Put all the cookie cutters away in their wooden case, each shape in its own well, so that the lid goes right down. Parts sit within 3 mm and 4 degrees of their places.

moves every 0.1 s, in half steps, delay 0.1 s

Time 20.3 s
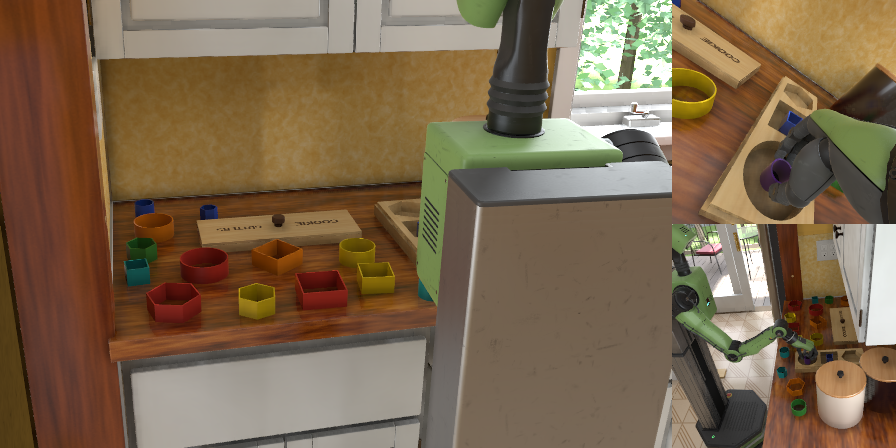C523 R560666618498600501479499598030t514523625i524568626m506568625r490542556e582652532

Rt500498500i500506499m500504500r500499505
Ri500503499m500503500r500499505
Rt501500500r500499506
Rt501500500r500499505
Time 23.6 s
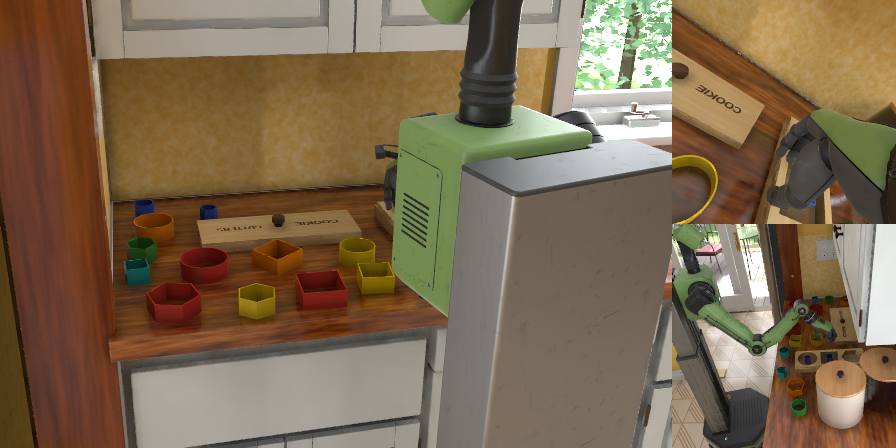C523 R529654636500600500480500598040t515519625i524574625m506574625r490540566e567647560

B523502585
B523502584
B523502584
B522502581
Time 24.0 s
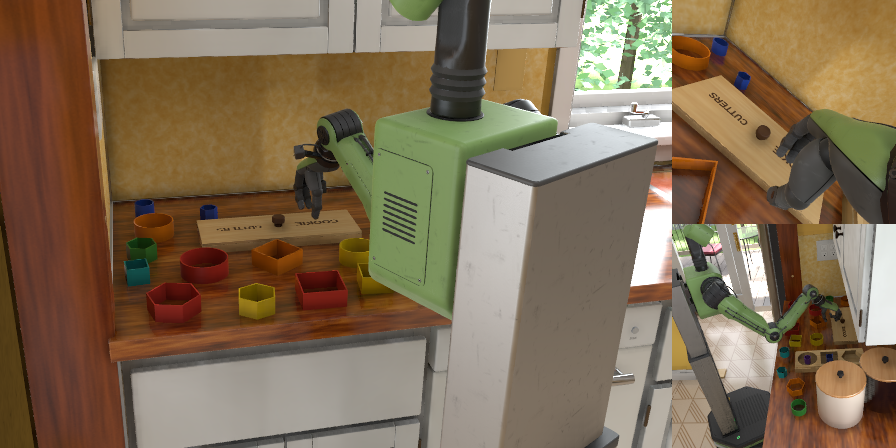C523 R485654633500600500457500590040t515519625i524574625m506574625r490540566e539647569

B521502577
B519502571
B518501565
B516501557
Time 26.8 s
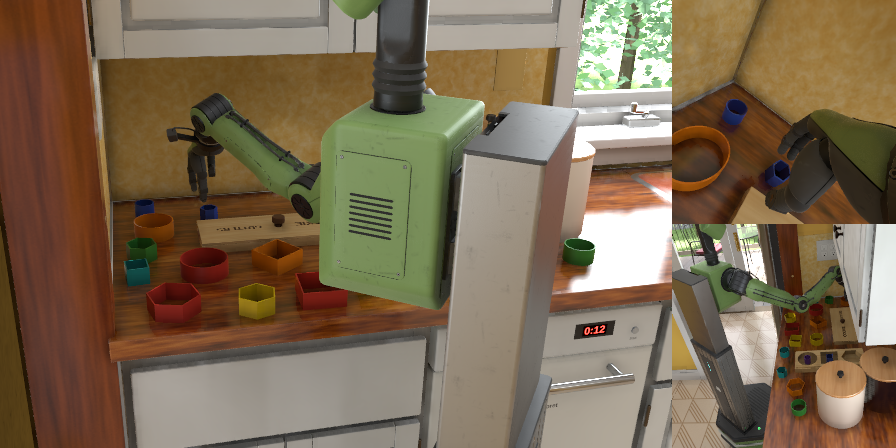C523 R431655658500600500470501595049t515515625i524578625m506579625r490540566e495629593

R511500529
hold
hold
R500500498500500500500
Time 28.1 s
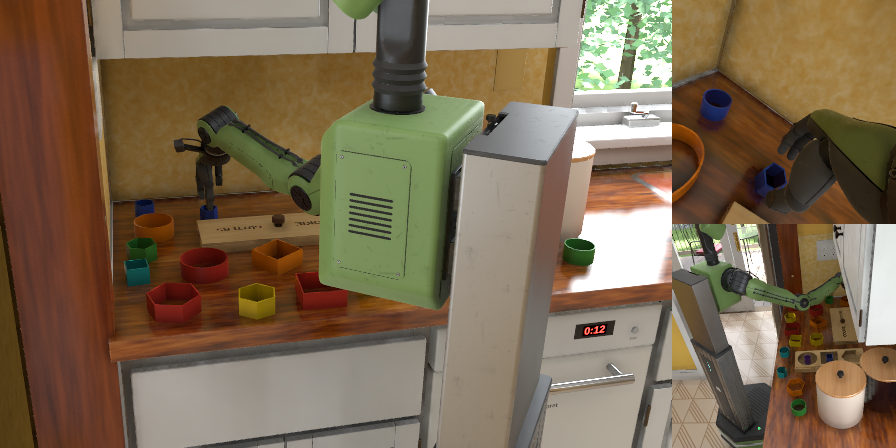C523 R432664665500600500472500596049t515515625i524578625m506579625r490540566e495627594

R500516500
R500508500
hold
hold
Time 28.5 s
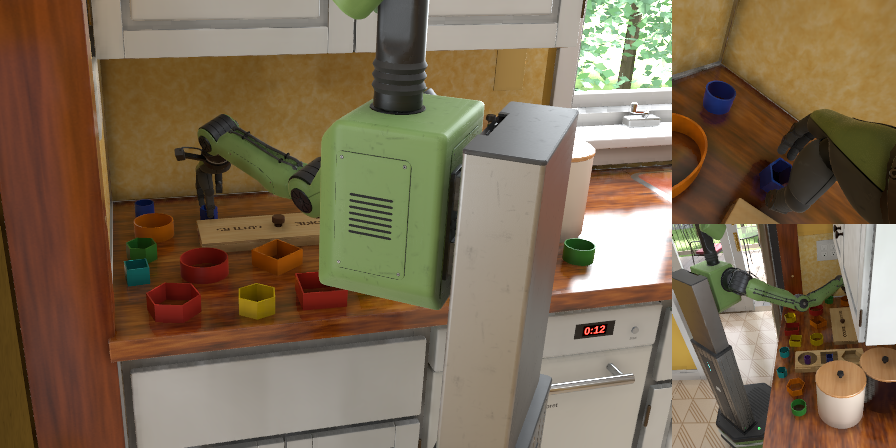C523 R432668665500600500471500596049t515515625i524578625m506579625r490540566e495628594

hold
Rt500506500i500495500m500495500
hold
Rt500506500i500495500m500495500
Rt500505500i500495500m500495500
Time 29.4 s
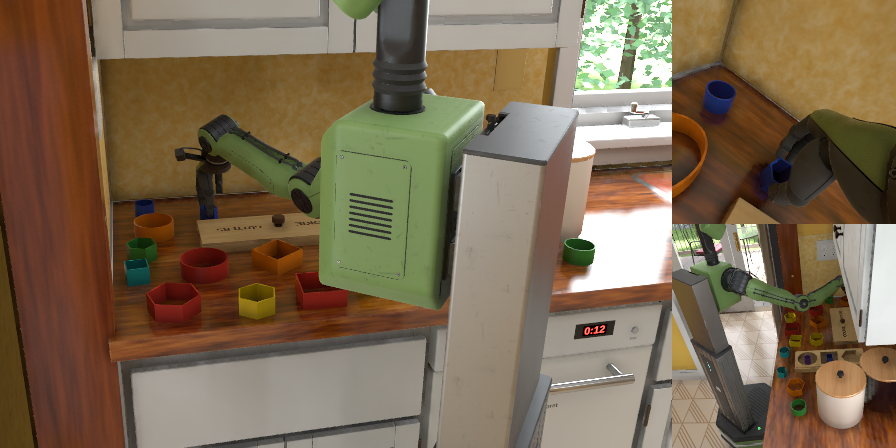C523 R432668665500600500471500596032t515523625i524569625m506569626r490540566e495628594

Rt500508499i499500500m500499499r500500499
Rt501513497i499498499m500497498r500500497
Rt501513497i499495499m500495498
Rt501511497m500494498r500500497
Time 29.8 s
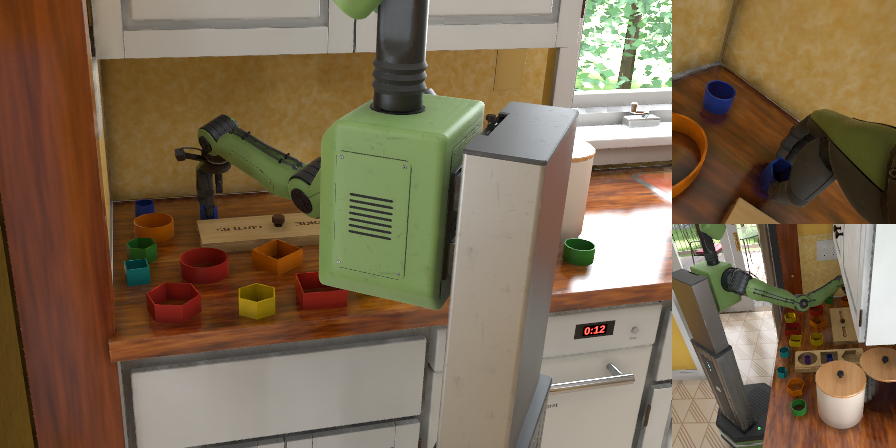C523 R432668665500600500471500596030t515525624i524570625m507570625r490540564e495628594

R500492498i500493499m499493498r500500497
R500478498
R500462500r500500497
R500448500500502500500
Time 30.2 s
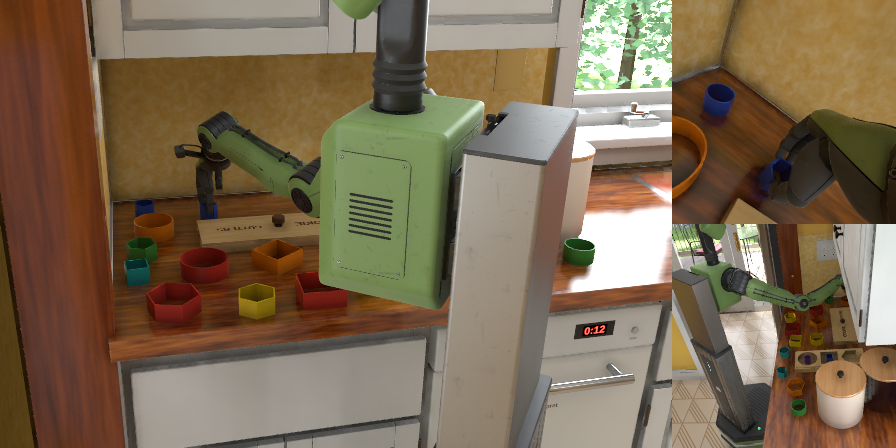C523 R432665665500600500471500596030t515525624i524569626m506569625r490540561e495628594

R510446499500506500500t500512498r500501497
R526452499500512500500
R532470499500514500500
Rr500501499
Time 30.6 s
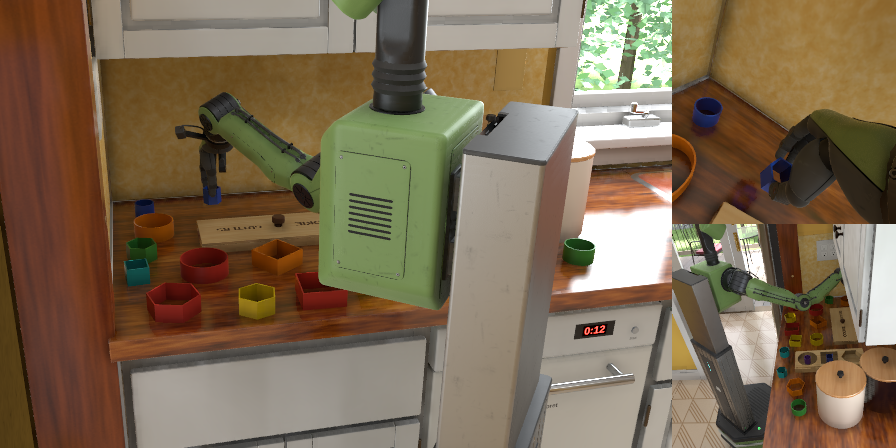C523 R435655665500600500477500597030t515524624i524569626m506569625r490541557e496626596

R506498499
hold
Rt501512497r500501499
B498500496
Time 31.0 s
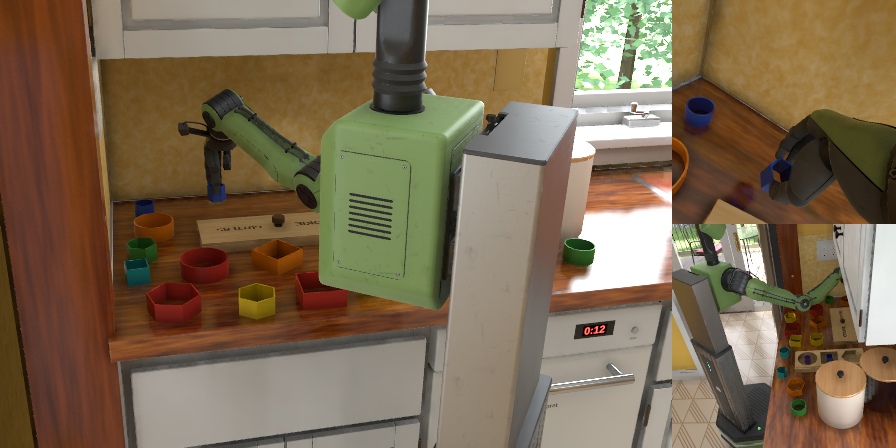C523 R437654665500600500479500598030t515524624i524569626m506569625r490542556e498627596

B493500485
B485500469
R506498499 B477501453
B471502440
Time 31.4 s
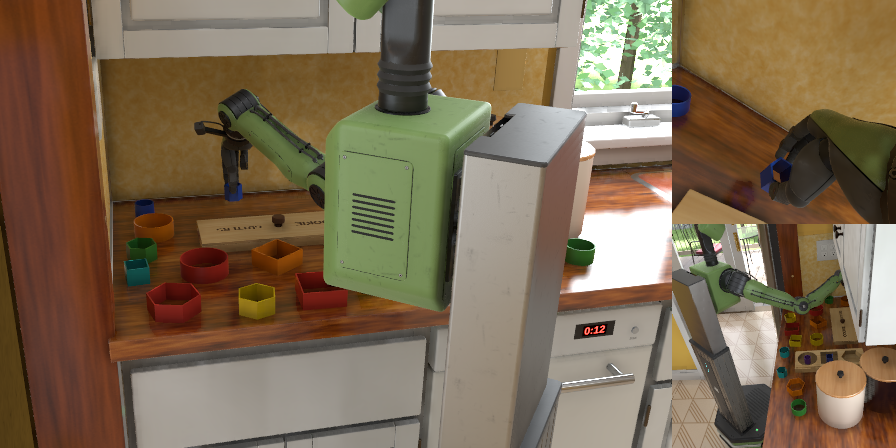C523 R450655669501600500484500599029t515524624i524569626m506569625r490543556e505627596

R508496499 B467502432
R502498500 B465502429
B465502428
B467502430
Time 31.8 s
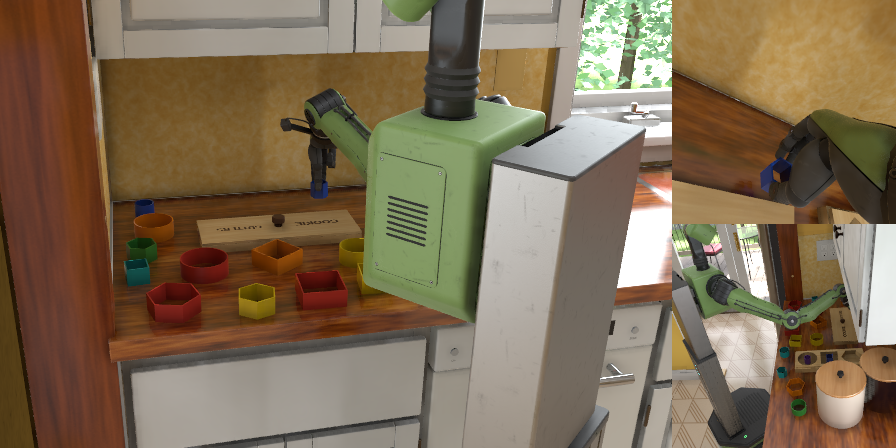C523 R500655675500600500504500600029t515524624i524569626m506569625r490543556e537627593

B471502439
B477501452
R496500500 B484501467
R492500501 B492500483
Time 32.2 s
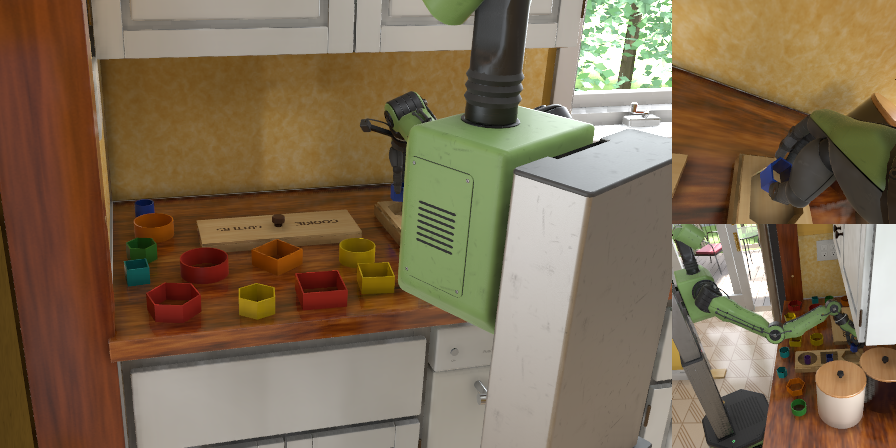C523 R541654672500600500520500598029t515525624i524569626m506569625r490543556e567627585

R494502501
R496502500
hold
hold
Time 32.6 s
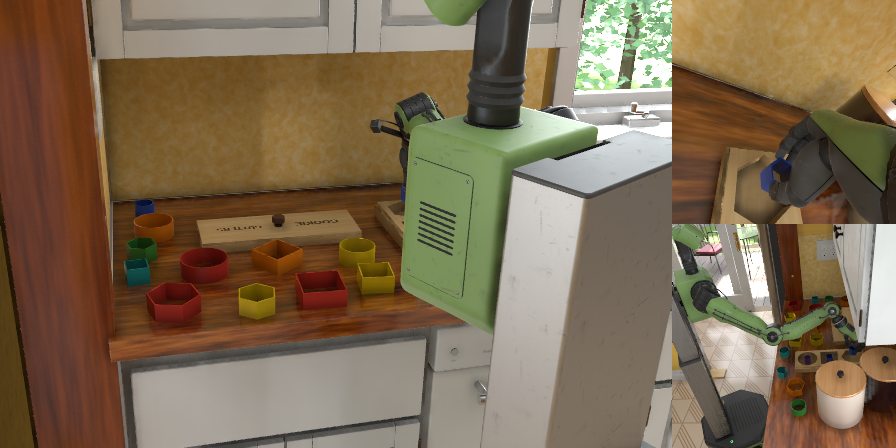C523 R544655672500600500522500598029t515525624i524569626m506569625r490543556e571627583

R502498498
hold
hold
R499508494502504502500
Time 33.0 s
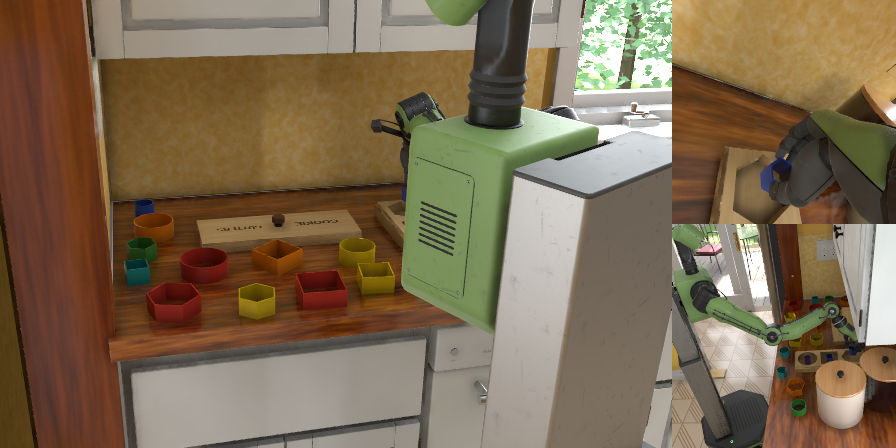C523 R545654671500600500522500598029t515525624i524569626m506569625r490543556e571627583

R501516490504506504500
R503530492
R502540496
R498542498500500502500
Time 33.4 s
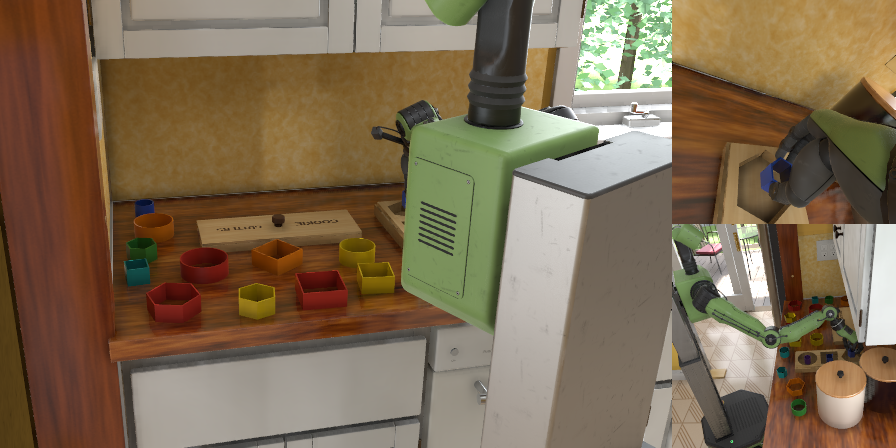C523 R545659670498600502524499597029t515525624i524569626m506569625r490543556e573629581

R498536500
R500524500
R500516500
hold
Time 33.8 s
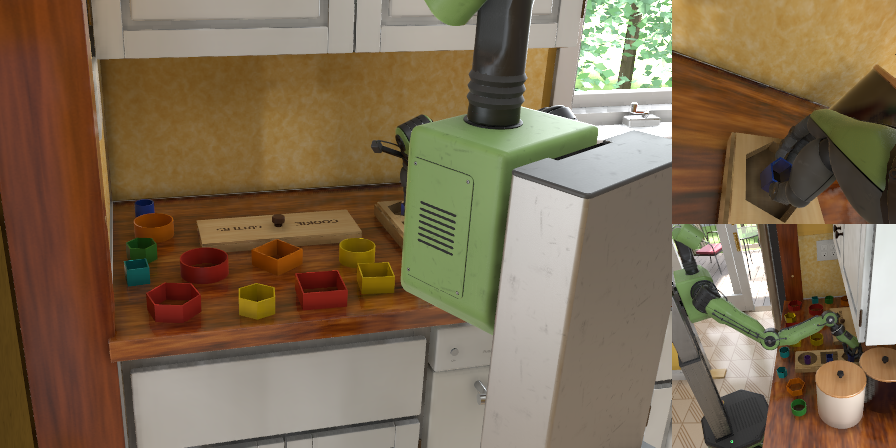C523 R545665670498600502524499597029t515525624i524569626m506569625r490543556e573632580

hold
hold
Rt501509498m501495499
Rt501507499i499495499m501496499
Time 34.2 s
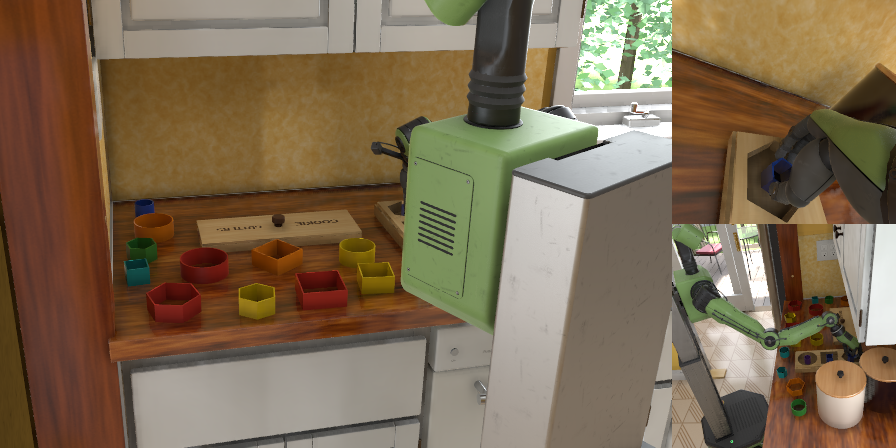C523 R545666670498600502524499597029t515525624i524569626m506569625r490543556e573632580

R500498498
hold
Ri499496499
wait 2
R498498500500494498500
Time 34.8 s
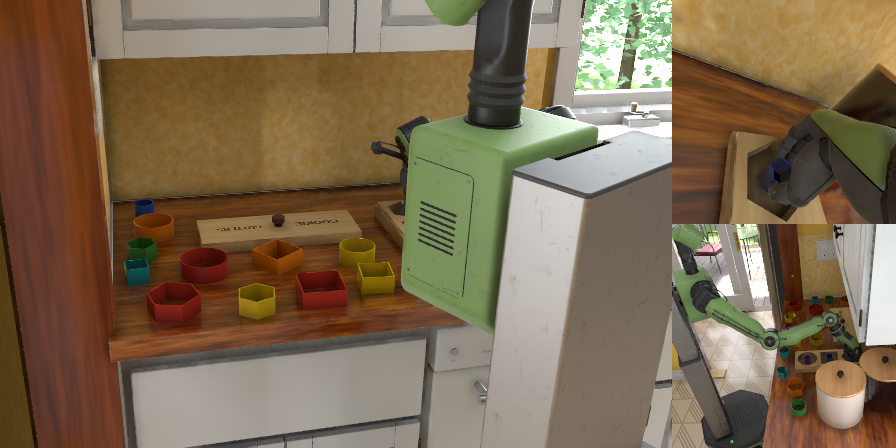C523 R545666670498600502524499597030t515524624i524568625m507569625r490543556e573632580

R496498500499490494500
hold
hold
hold
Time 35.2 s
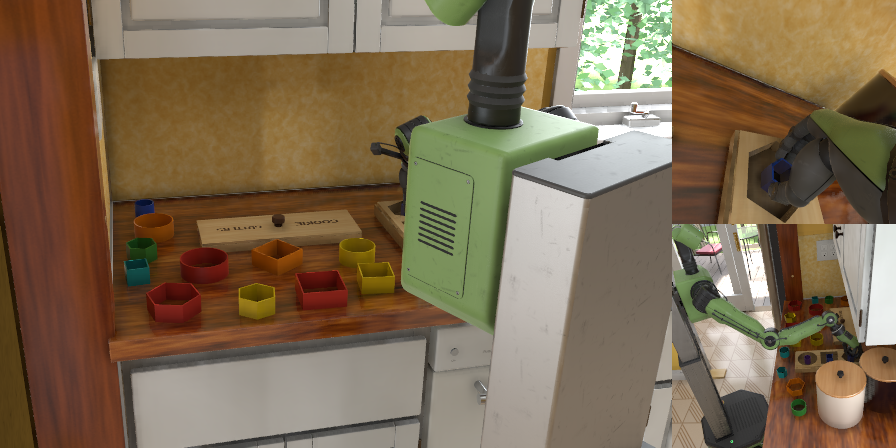C523 R545665670500600502520498598030t515524624i524569625m507569625r490543556e573632580

R500498500502496498500
R498498500502494496500
R498498500500496498500
R498500500
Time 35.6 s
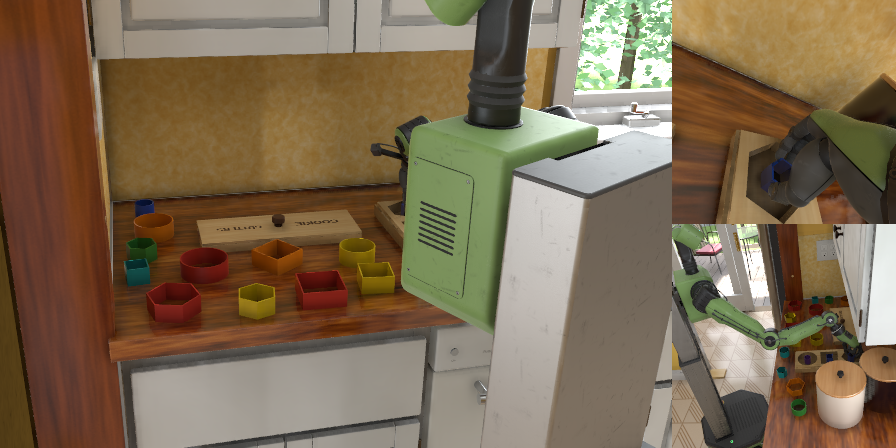C523 R545665670501600502517498598030t515524624i524569625m507569625r490543556e573632580

hold
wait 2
Rt500504499i499498499m500498499
Rt501500500i500499500m500499500
Rt500498500i500501500m500502500
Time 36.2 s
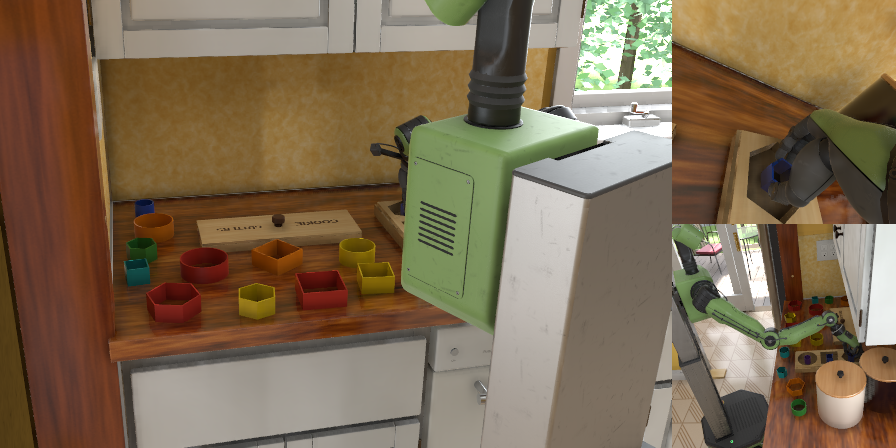C523 R544665670501600502517498598030t515524624i524569625m507569625r490543556e573632580

Rt500498500i500503500m500503500
Rt500497500i500504500m500504500
Rt500497500i500505500m500504500r500499502
Rr500498506
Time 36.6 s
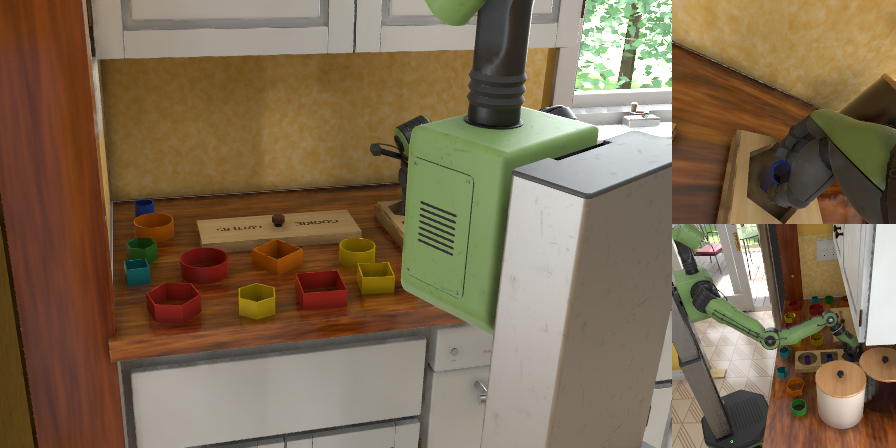C523 R544665670501600502517498598036t515521625i524572625m507572625r490543556e573632580

Rr500497507
Rr500499506
Rr500500504
R500496500r500500503
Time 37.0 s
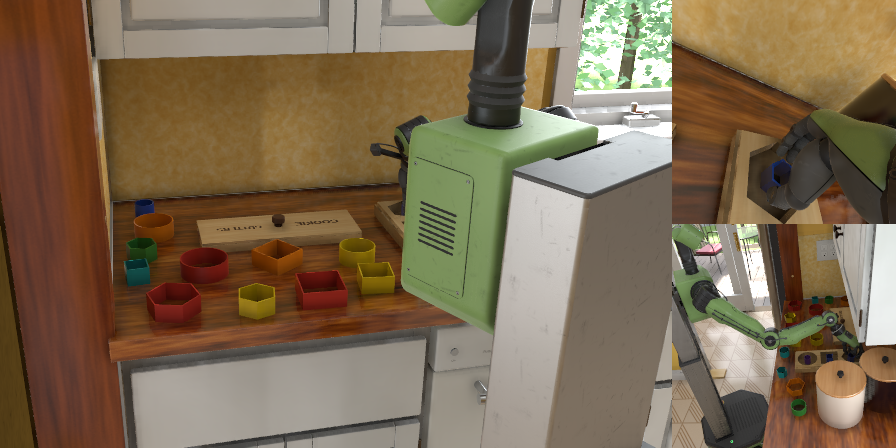C523 R544665670501600502517498598041t515519625i524575625m507574625r490540563e573632580

R500486500
R500474500
R500464500500502500500
R503460490500504500500
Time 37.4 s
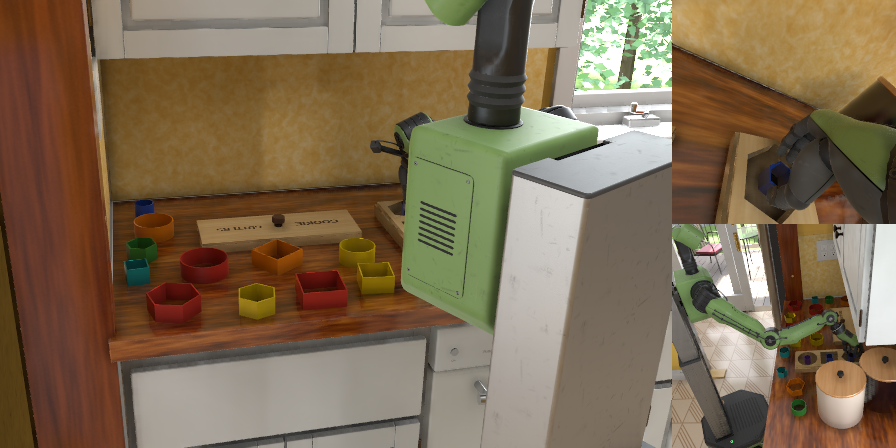C523 R544663670502600502518498598041t515519625i524575625m507574625r490540566e572631580

R505462471500508500500
R509472449498512500500
R515482428498518502500
R517490414498520502500
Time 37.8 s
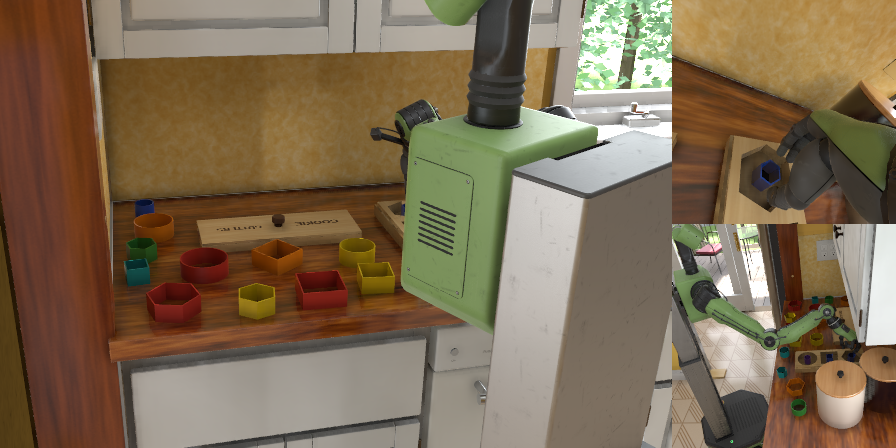C523 R545656665501600502523498597041t515519625i524575625m507574625r490540566e575632580

R517496408498520502500
R514500418496516500500
R512502436496512500500
R508500459498508500500
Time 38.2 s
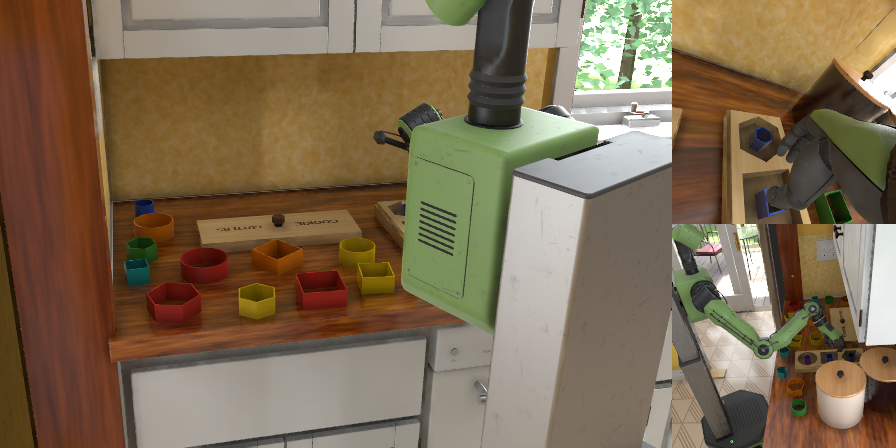C523 R549654648500600501535499594041t515519625i524575625m507574625r490540566e583640573

R502500482
R500500496498502500500
hold
hold
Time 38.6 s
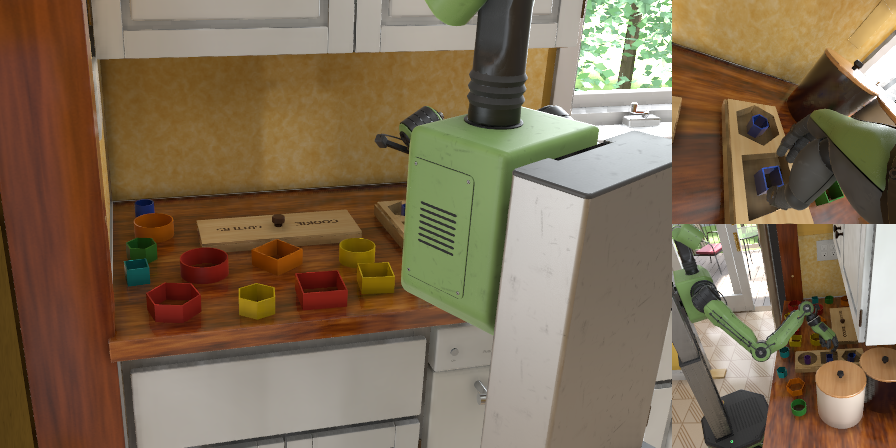C523 R550654642500600500539500592041t515519625i524575625m507574625r490540566e585641572

hold
hold
B493500501
B482500502
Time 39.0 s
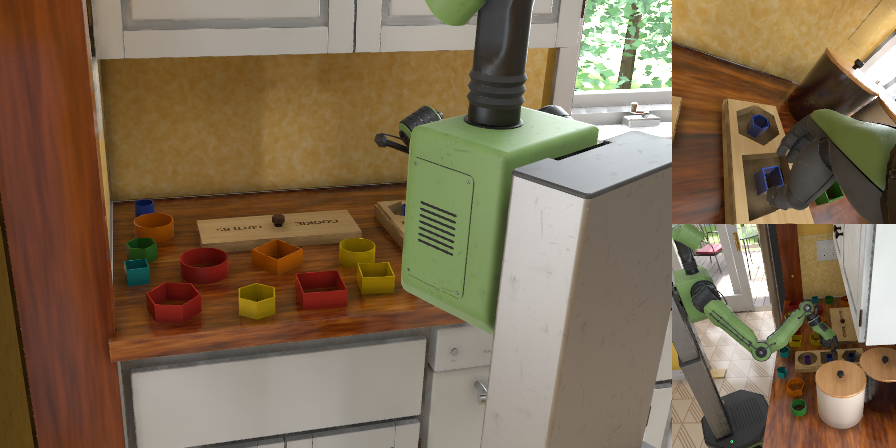C523 R550654642500600500539500592041t515519625i524575625m507574625r490540566e585641572

B468500504
B457500505
B447500506
B439500507
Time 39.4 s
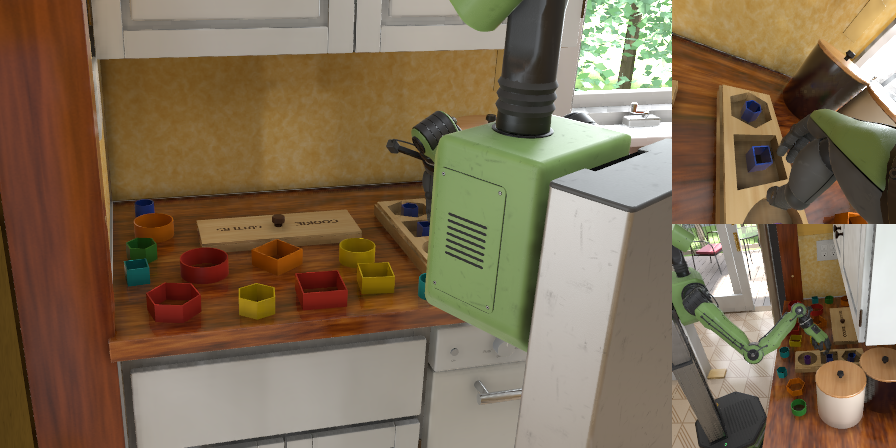C523 R556654632500600500538500593041t515519625i524575625m507574625r490540566e591641564

B434500507
B432500508
B433499508
B437499509
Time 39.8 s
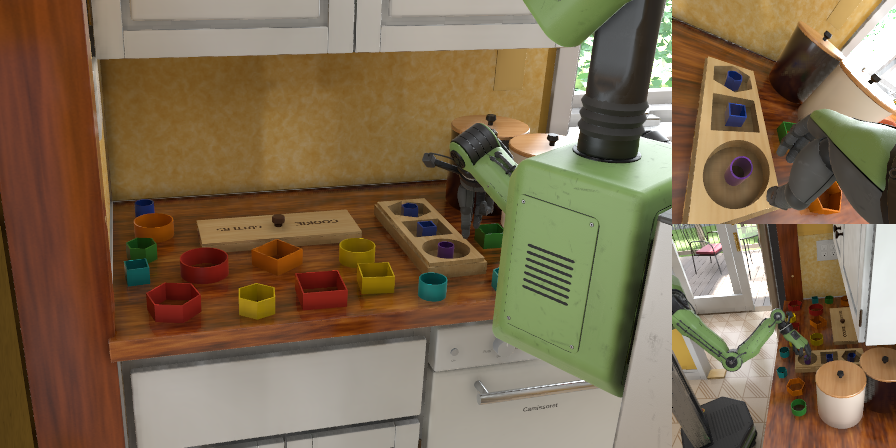C523 R572654612500600500536500593041t515519625i524575625m507574625r490540566e607641545

B443500507
B452500504
B463500504
B476500504
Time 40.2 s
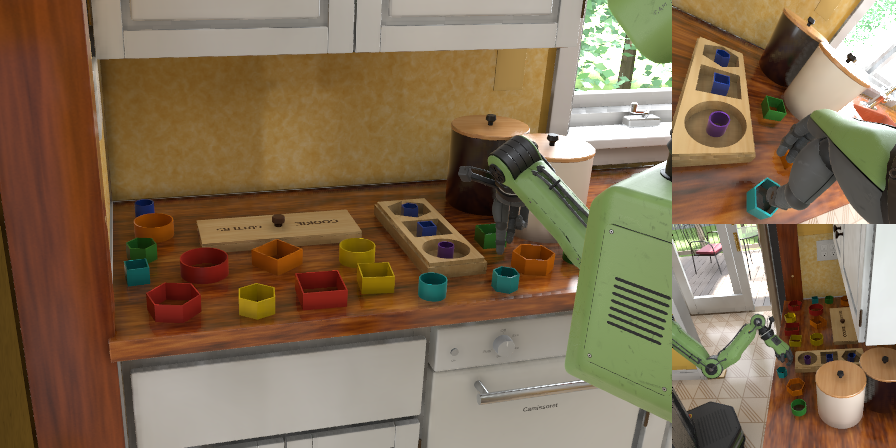C523 R584654595500600500534500594041t515519625i524575625m507574625r490540566e621641528

B489500502
hold
hold
hold
